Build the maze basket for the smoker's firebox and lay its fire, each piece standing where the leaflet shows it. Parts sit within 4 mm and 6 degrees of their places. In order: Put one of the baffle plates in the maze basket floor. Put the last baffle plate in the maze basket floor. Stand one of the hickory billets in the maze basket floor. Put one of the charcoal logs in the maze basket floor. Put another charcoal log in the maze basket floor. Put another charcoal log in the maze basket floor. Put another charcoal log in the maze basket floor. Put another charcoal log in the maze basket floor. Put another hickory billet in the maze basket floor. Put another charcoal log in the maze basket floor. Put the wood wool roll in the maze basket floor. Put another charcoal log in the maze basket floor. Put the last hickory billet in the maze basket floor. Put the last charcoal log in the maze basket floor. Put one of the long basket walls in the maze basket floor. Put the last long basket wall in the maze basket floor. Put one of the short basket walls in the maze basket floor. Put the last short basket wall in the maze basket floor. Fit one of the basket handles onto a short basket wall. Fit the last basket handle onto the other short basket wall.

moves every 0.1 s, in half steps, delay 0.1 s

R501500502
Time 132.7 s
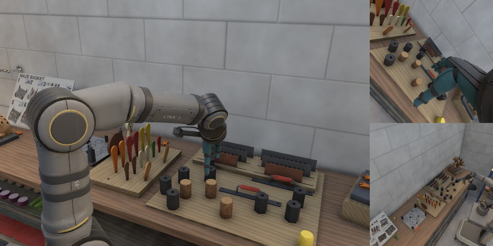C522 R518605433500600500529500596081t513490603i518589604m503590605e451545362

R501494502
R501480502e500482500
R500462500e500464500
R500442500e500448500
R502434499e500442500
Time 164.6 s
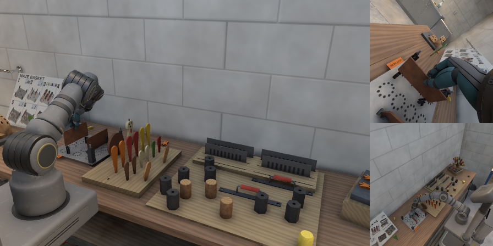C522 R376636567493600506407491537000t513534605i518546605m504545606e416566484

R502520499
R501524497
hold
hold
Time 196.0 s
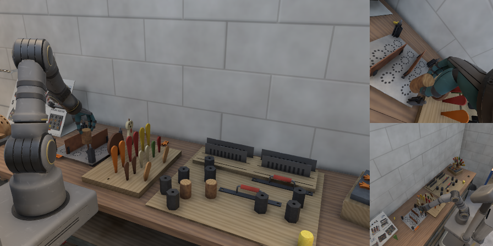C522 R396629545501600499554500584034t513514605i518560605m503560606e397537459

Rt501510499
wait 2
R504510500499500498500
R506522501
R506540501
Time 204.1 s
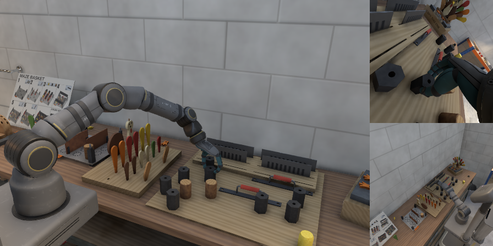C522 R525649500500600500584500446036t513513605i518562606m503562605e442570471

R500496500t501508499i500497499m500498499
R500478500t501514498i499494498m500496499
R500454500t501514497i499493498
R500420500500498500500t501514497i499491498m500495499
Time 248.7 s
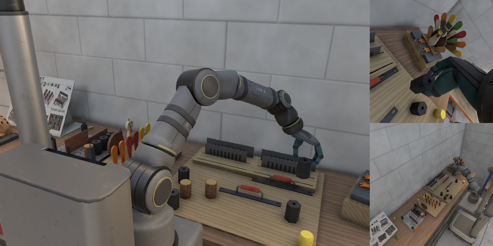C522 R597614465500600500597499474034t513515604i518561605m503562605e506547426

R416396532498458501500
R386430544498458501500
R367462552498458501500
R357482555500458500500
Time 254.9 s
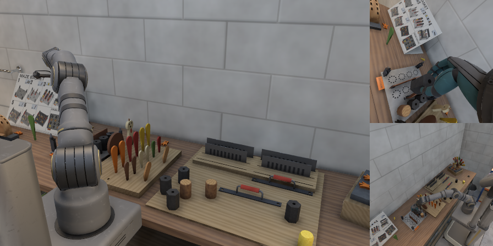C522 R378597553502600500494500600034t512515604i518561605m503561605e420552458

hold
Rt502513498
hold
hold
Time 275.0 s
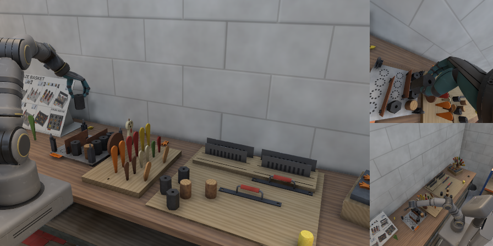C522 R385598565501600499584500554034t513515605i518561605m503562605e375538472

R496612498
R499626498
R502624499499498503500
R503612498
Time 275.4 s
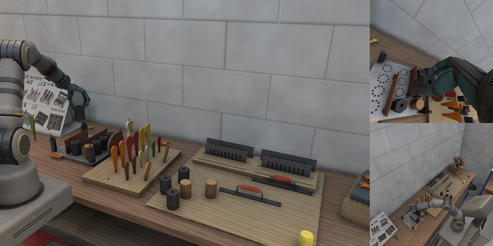C522 R385614564500600498584501554034t513515605i518561605m503562605e375541476

R502590499
R502560499
R502532499
hold
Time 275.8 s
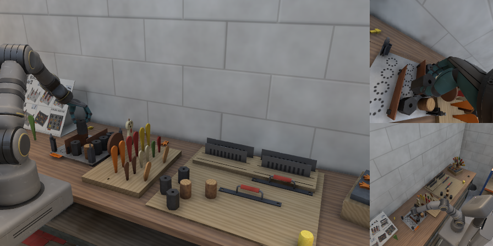C522 R385627564500600498583501555034t513515605i518561605m503562605e374543479

hold
hold
hold
R502510499
R504524500
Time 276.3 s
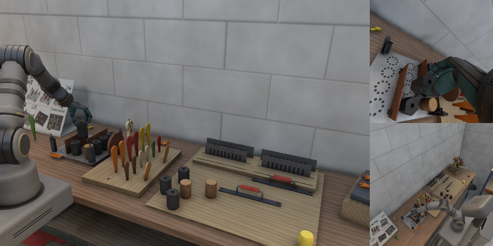C522 R385629564499600498583501555034t513515605i518561605m503562605e374544480

R504544500
R504556500
R502566499
R502568499
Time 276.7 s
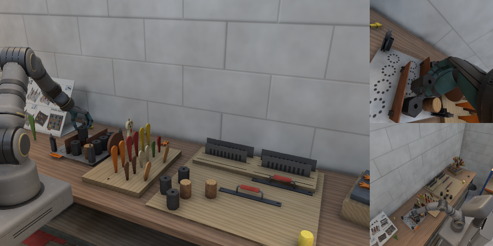C522 R385637564499600498584501555034t513515605i518561605m503562605e373547483

R502562499
R502552499
R502540499
R502528499t500510498i500494499m500496499
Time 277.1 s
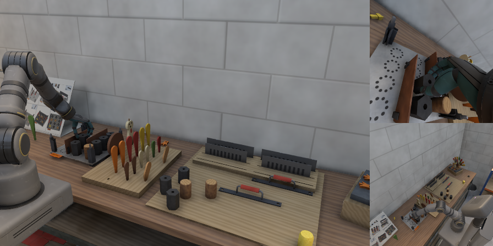C522 R385645564500600498584501555034t513515605i518561605m503562605e372550486

R502516499t500503500i500498500m500499500
Rt500499500i500501500m500501500
Rt500499500i500501500m500502500
Rt500499500i500502500m500502500
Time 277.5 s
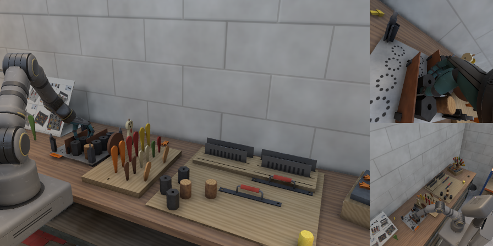C522 R385648564499600498583501555037t512513605i518562605m503563605e372551487

Rt500498500i500503500m500503500
Rt500497500i500503500m500503500
hold
Rt500499500
Ri500501500
Rt500501500
hold
Rm501500500
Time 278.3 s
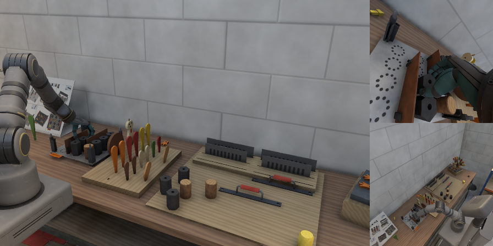C522 R385648564499600498583501555042t512511605i518566605m504566605e372551487

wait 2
R502478499
R502452499t500498500i500503500m500503500
R502418499500504500500t500495500i500506500m500506500
R503394498500508500500
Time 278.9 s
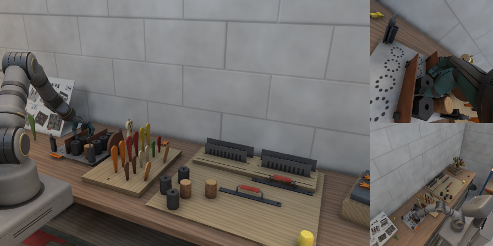C522 R385643564499600498584501555046t512510605i518569605m504569605e372549485

R519378493500512500500
R539376482500514500500
R574400467500516500500
R605434452500518500500
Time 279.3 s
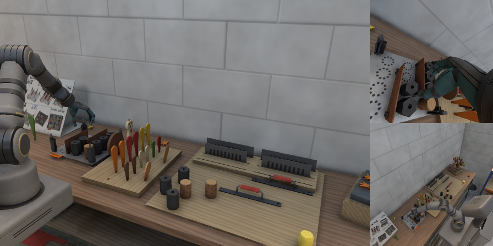C522 R389625562499600499587501549053t512507605i518572605m504572605e375542478

R629466442500518500500
R640486437500518500500
R643494435500518500500
R643498435500518500500
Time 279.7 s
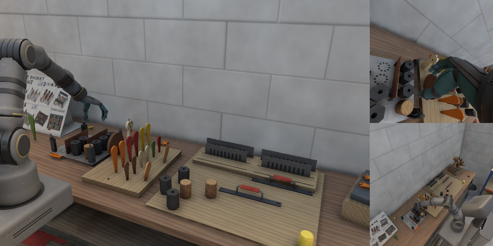C522 R406621555499600499591501542053t512507605i518572605m504572605e378538472

R645498434499518498500
R645500434499518498500
R645500434499518498500
R645500434500518500500
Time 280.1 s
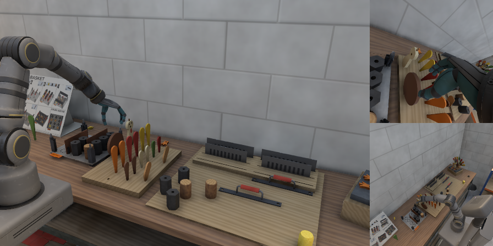C522 R428621545500600499594501533053t512507605i518572605m504572605e383536468

R643500435500518500500
R643500435500518500500
R643500435502518499500e548510498
R643498435502518499500e553512497
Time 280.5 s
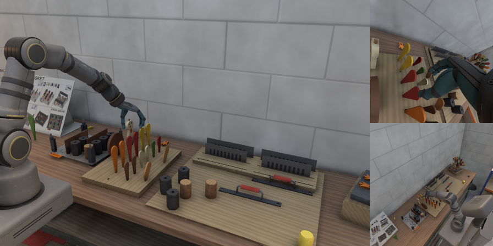C522 R452621534499600499597501523053t512507605i518572605m504572605e390537467

R643498435502518499500
R643498435500518500500
R645500434499518498500
R645500434499518498500
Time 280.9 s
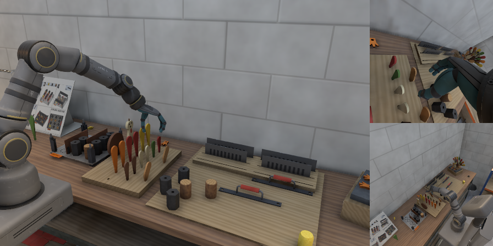C522 R474620524499600499599501514053t512507605i518572605m504572605e399540467

R645500434501518497500
R642500433502518499500
R640500430502518499500
R639500423502518499500
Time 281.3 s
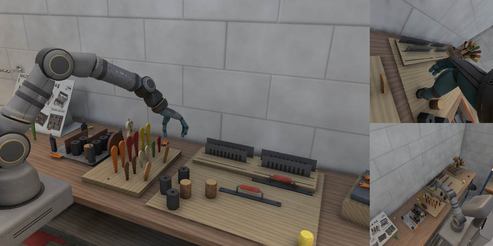C522 R493621515499600499600501505053t512507605i518572605m504572605e407544468

R633500415502518499500
R625500406501518497500
R606500392501518497500
R589502379501518497500
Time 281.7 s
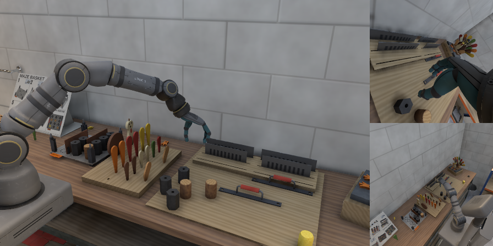C522 R515621501500600500600500495053t512507605i518572605m504572605e421554465

R566516370500518500500
R549536372500518500500
R531568400500518500500
R517592434499518498500
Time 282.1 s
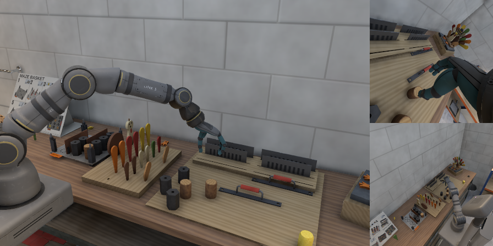C522 R524625481499600500599501485053t512507605i518572605m504572605e426556459

R507598467499518498500
R503590486499514498500
R500562496500510500500
hold
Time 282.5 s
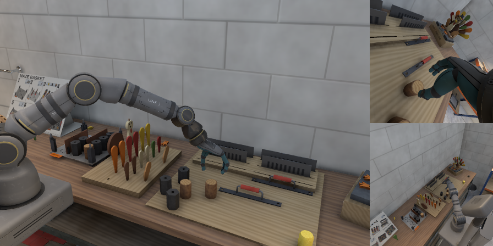C522 R524639477500600500597500478053t512507605i518572605m504572605e428562462

hold
hold
hold
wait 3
R497500502
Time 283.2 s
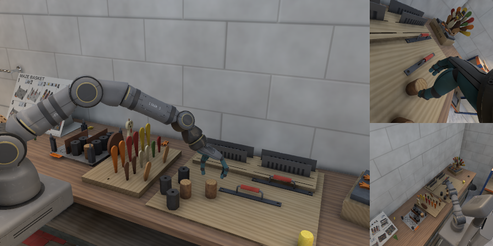C522 R524640477500600500597500476053t512507605i518572605m504572605e429562462

hold
hold
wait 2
R499512498
R498526497501502497500
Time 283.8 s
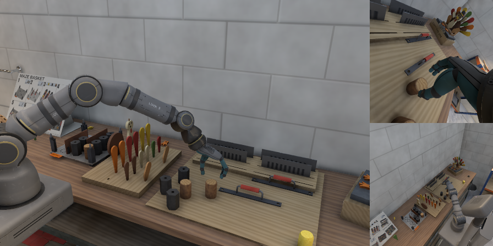C522 R524641478500600500597500477053t512507605i518572605m504572605e428562462

R498538497
R499542498t500502500i500497500m500497500
R499538498500500500500t500504500i500495500m500495500
R499532498i500495500m500495500e511516498
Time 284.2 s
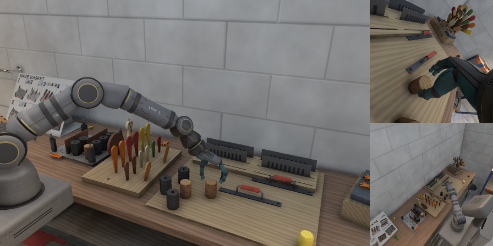C522 R524647477501600500597499476049t512508605i518570605m504570605e429565464

R500520500t500503500i500495500m500495500
Rt500504500i500495500m500495500
Ri500495500m500495500
Rt500504500i500495500m500495500
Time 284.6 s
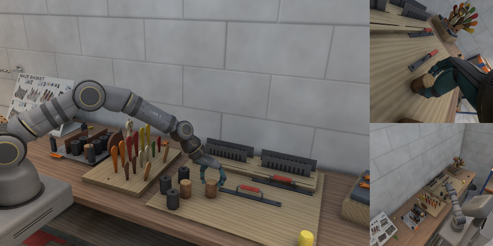C522 R524649477500600500597500476039t512512605i518564605m504564605e430566463

Rt500504500i500495500m500495500
Rt500500499i500495500m500497500
R500496500t501504499i500498499m500499499
R500478500t501510499i500496499m500498499
R500452500t501515498i500494499m500497499
